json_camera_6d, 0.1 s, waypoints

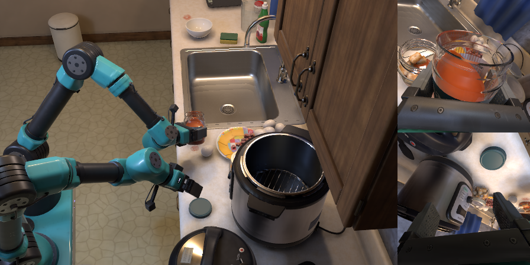R -40 176 1350, 60 45 66, -71 -9 70, 94. L -11 -14 1658, 76 -22 61, 65 28 -71, 82. Camera 1291, 0 -71 -70
{"right": {"position": [-0.040, 0.176, 1.350], "rotation": [-0.375, 0.889, -0.263, -0.707, -0.091, 0.701], "gripper": 0.094}, "left": {"position": [-0.011, -0.014, 1.658], "rotation": [0.015, -0.936, -0.353, 0.645, 0.278, -0.712], "gripper": 0.082}}

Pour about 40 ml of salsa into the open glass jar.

{"right": {"position": [-0.040, 0.176, 1.351], "rotation": [-0.376, 0.888, -0.264, -0.709, -0.092, 0.699], "gripper": 0.094}, "left": {"position": [-0.011, 0.001, 1.659], "rotation": [0.014, -0.768, -0.640, 0.649, 0.494, -0.578], "gripper": 0.072}}
